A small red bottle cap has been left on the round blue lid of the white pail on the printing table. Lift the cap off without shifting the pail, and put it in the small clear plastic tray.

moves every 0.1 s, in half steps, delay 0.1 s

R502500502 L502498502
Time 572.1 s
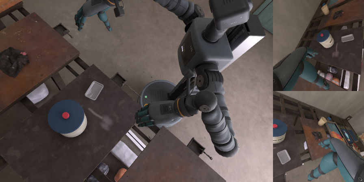C566 R474640376500600500400500491096t515488623i521606624m504606625r487607622l472604602e532626426 L535657295500600500600500508096t515512623i521394624m504394625r487393622l472396602e602651269

Lm500502500
Li498500500m500519499r500511501l500502501
Li496500500m500544485r500542494l502524507
R504498504 Li495500500m501554462r502563467l506554496
Lm502540457r503550448l507560468
Li498500500m502516470l505537455
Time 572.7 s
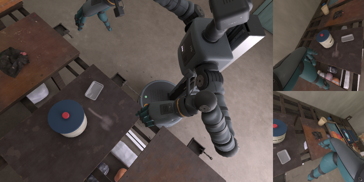C566 R474640376500600500400500491096t515488623i521606624m504606625r487607622l472604602e532626426 L535657295500600500600500508076t515512623i517395624m505448598r489451601l476439605e602651269

Lm501504488l501510466
Lm500501494l500500486
Lm500500495r500499495l500499494
L500500502
L494500494504494504500r500500498
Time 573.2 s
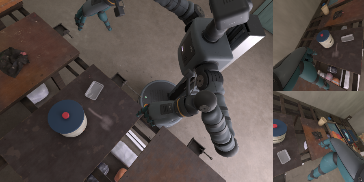C566 R474640376500600500400500491096t515488623i521606624m504606625r487607622l472604602e532626426 L535657295500600500600500508072t515512623i515394624m506456575r490460568l478461561e602651269

L485502481512486509500r500500499
L473504469522480511500
L462510456527472515500
L450518446531466517500e482556501
L439528439537462518500e472566505
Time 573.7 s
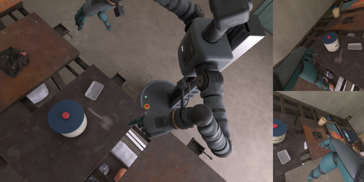C566 R474640376500600500400500491096t515488623i521606624m504606625r487607622l472604602e532626426 L527659287489598517596506528072t515512623i515394624m506456574r490460566l479461560e602658268

L425538441539460518500e459570510
L414554446539460514500e451570516
L404564462538462512500e439566523
L393570481534464508500e429560531
L386570505528470505500e418550538
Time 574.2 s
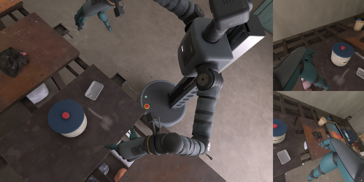C566 R474640376500600500400500491096t515488623i521606624m504606625r487607622l472604602e532626426 L502672273466583543579500562072t515512623i515394624m506456574r490460566l479461560e590676272

L381564529520476503500e412540546
L382552549512480503500
R504500502 L387538563506484504500
L397522573500490504500
L410508576496494506500e428492549
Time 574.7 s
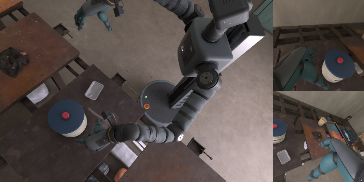C566 R474640376500600500400500491096t515488623i521606624m504606625r487607622l472604602e532626426 L470687284456576548566492575072t515512623i515394624m506456574r490460566l479461560e567686284

L427496571492496508500e444488542
L445490558492498506500e454486538
L462490546494498506500e465488530
L479492529494498504500
L493496514
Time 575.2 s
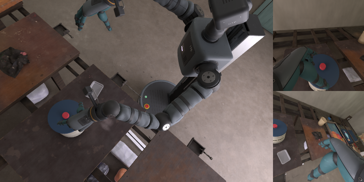C566 R474640376500600500400500491096t515488623i521606624m504606625r487607622l472604602e532626426 L453687300451577542564499576072t515512623i515394624m506456574r490460566l479461560e552683295

hold
L502498502
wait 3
L504498502
L506496504
hold
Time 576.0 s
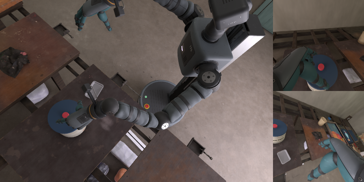C566 R474640376500600500400500491096t515488623i521606624m504606625r487607622l472604602e532626426 L452686301451577541564500577072t515512623i515394624m506456574r490460566l479461560e551683296

hold
L492510500t500499500i500501500
L482522497t500494502i500506502
L478532497t500489501i500511501
L480538497t500485501i500515501
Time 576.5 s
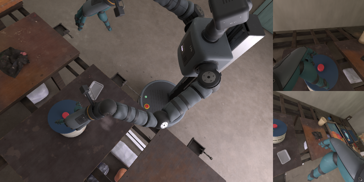C566 R474640376500600500400500491096t515488623i521606624m504606625r487607622l472604602e532626426 L449689300451577541564500577067t515509624i515398625m506456574r490460566l479461560e551683297

L488536499i500512500
L496528502t500490500i500511500
L500520502t500489500i500510500
L502514502t500489500i500510500m500500499r500499499l500500499
L502506502t500500499i500501500m500501500r500499500
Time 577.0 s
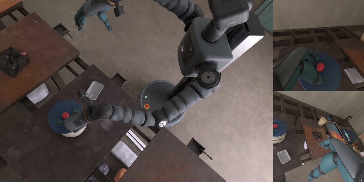C566 R474640376500600500400500491096t515488623i521606624m504606625r487607622l472604602e532626426 L446698300451577541564500577037t515489625i515419626m506456574r490460566l479461560e550685299

Lt500499500i500501500m500500501
Lt501489499i501513498m500500499r500500499
Lt502473495i503528494m500500497r500500497l501499498
Lt499499500i499499500m500500501r500501500l501500501
Lt499505501i498493502m500500502l500500501
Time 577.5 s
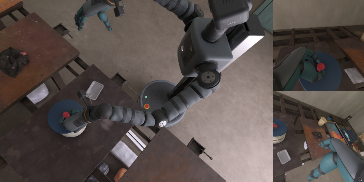C566 R474640376500600500400500491096t515488623i521606624m504606625r487607622l472604602e532626426 L446699300451577541564500577013t516474623i517436623m506456572r490459564l479460558e550685299

Lt499501501i499499501m500500501r500500501l500500501
Lt500494499i500507499m500500497r500500497l500500497
L504498502t500498500i500501500m500500501r500500501l500500501
Lt500496500i500503500m500500501l500500501
Lm500500502
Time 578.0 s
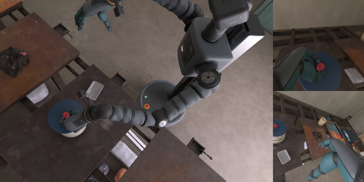C566 R474640376500600500400500491096t515488623i521606624m504606625r487607622l472604602e532626426 L446698300451577541564500577017t515476624i515432625m506457573r490460565l479461559e550685299

hold
Lt499500500i499500500
Lt500496499i500504499m500500498r500499498l500500499
L502496502t501494499i501506499m500500497r500500497l501500497
L502490502t501493499i501507499m500500497r500500497
L504482506m500500497r500500497l501500497
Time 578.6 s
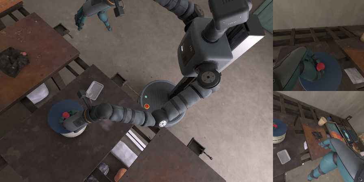C566 R474640376500600500400500491096t515488623i521606624m504606625r487607622l472604602e532626426 L446698299451577541564500577013t515473624i516434625m506457572r490460564l479461558e550685299

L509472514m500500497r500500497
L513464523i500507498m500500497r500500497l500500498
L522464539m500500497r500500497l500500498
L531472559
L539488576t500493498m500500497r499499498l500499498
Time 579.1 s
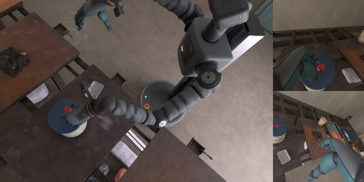C566 R474640376500600500400500491096t515488623i521606624m504606625r487607622l472604602e532626426 L450690306451577541564500577013t515473624i515435625m507457567r491460560l479461554e550684299

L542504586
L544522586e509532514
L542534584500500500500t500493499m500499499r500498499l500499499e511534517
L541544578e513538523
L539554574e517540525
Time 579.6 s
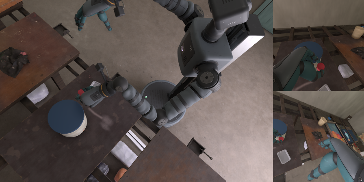C566 R474640376500600500400500491096t515488623i521606624m504606625r487607622l472604602e532626426 L461695328450577541564500577010t515471624i515437625m507456564r490458558l478459552e553693302

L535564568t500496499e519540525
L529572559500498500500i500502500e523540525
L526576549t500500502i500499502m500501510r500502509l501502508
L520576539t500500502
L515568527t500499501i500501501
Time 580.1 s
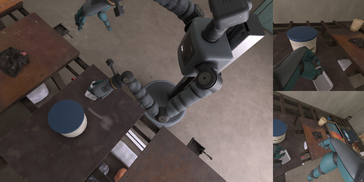C566 R474640376500600500400500491096t515488623i521606624m504606625r487607622l472604602e532626426 L469714344450577540563500578003t515466624i516440625m507457570r490459562l479460556e559704309

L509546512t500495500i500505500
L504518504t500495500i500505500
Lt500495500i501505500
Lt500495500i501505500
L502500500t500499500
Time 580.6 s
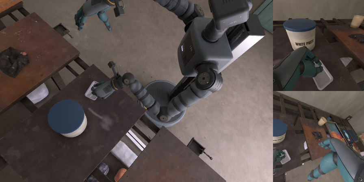C566 R474640376500600500400500491096t515488623i521606624m504606625r487607622l472604602e532626426 L470723347450577540563500578000t515461625i516445626m507457574r490460566l479461560e563708311

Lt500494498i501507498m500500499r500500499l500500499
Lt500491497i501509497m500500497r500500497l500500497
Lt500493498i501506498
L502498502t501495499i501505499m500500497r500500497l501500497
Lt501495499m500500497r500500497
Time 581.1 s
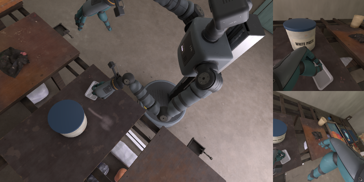C566 R474640376500600500400500491096t515488623i521606624m504606625r487607622l472604602e532626426 L470723347450577540563500578000t515459624i517448626m507457571r490460563l479461557e563708311

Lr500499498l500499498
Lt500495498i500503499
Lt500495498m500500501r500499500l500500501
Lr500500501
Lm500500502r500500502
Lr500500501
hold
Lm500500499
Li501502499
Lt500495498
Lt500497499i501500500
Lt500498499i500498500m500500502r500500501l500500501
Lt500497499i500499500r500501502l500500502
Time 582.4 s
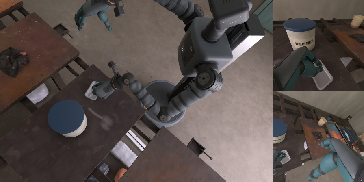C566 R474640376500600500400500491096t515488623i521606624m504606625r487607622l472604602e532626426 L470723347450577540563500578000t515461625i518450625m507457571r490459563l479460557e563708311

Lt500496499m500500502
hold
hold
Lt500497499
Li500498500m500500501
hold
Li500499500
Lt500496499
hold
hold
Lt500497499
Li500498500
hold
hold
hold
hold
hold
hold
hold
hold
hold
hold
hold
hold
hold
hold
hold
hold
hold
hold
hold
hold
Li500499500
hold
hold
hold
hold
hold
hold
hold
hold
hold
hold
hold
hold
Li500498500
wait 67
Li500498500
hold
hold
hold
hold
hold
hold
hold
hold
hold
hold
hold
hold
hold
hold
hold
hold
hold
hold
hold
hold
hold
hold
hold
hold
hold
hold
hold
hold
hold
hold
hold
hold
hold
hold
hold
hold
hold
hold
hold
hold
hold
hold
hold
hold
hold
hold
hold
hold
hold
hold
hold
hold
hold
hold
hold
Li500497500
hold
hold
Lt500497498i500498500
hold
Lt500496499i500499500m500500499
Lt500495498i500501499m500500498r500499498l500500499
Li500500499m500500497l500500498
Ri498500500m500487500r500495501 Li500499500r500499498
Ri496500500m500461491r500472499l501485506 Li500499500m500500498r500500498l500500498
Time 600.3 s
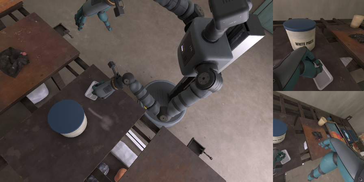C566 R474640376500600500400500491096t515488623i521606624m504606625r487607622l472604602e532626426 L470723347450577540563500578000t514461624i518451625m507457571r490459563l478460557e563708311

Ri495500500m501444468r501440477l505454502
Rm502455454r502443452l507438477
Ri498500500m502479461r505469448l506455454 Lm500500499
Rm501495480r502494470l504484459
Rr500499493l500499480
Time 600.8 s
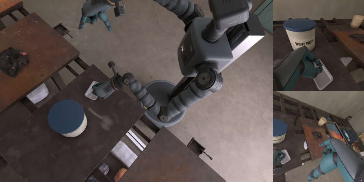C566 R474640376500600500400500491071t515488623i516604624m506544581r490540577l478539581e532626426 L470723347450577540563500578000t514461623i518451625m507457569r490459561l478460555e563708311

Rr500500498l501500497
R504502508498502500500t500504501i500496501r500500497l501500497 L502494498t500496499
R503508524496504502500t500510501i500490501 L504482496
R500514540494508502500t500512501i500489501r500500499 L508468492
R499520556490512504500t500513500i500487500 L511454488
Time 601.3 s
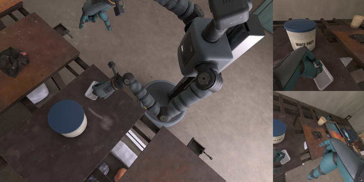C566 R474641378500600499400499493064t515493624i515600625m506544574r490540566l479539560e531627429 L470721346450577540563500578000t514462624i518451625m507457568r490459561l478460555e563708310

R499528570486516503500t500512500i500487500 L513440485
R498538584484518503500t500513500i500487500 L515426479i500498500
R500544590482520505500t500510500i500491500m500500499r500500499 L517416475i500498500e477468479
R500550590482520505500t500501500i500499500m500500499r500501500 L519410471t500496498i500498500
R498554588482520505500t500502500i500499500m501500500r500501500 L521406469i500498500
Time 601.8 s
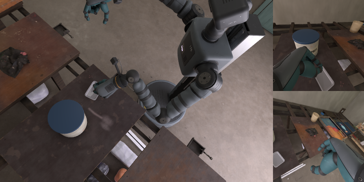C566 R473650397494599486400496509035t515512624i515580625m506544574r490540566l479539559e532637452 L474704341450577540563500578000t514462624i518451625m507457568r490459561l478460555e560703306

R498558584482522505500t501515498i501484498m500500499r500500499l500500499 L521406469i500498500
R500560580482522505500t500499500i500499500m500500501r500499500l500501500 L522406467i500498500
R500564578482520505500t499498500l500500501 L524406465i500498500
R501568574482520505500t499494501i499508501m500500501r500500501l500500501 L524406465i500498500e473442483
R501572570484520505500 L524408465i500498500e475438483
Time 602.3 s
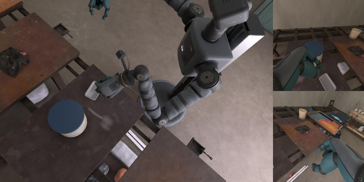C566 R471667420485594470405494530030t515515624i516577625m506543574r490540566l479539559e542652474 L479678332450577540563500578000t514462623i518451625m507457568r490459561l478460555e552691302

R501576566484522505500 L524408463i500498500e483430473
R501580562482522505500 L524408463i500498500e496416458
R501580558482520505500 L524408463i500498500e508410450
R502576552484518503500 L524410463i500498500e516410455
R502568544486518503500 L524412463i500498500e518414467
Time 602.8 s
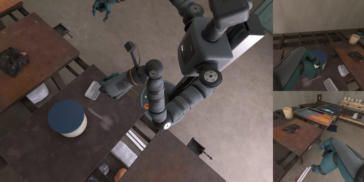C566 R471688438473587459413496549032t515514625i515579626m506544575r490540566l479539560e558661487 L486652323450577540563500578000t514462623i519451625m507457568r490459561l478460555e550670292

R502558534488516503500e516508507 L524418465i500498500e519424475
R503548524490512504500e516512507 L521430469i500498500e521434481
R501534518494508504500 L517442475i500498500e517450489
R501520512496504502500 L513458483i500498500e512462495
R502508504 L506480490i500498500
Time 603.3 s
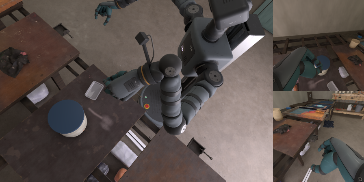C566 R470703446465581453420500560032t515514625i515579626m506544575r490540566l479539560e565664490 L491631314450577540563500578000t514462623i519451625m507457568r490459561l478460555e555650285

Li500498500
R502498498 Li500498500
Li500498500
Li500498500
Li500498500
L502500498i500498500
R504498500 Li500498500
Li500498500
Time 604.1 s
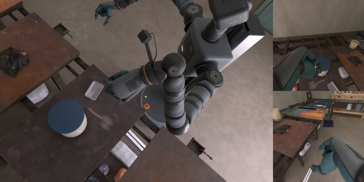C566 R470704447465581453420500560032t515514625i515579626m506544575r490540566l479539560e566665490 L491629313450577540563500578000t514461623i519451625m507457568r490459561l478460555e556648285

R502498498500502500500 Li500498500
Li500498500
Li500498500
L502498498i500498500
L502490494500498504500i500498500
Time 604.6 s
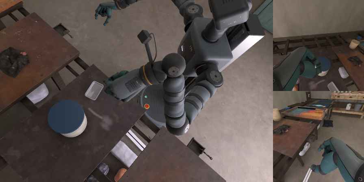C566 R470704447464581453421500561032t515514625i515579626m506544575r490540566l479539560e565665490 L491629312450577540563500578000t514461623i519451625m507457568r490459561l478460555e556648285

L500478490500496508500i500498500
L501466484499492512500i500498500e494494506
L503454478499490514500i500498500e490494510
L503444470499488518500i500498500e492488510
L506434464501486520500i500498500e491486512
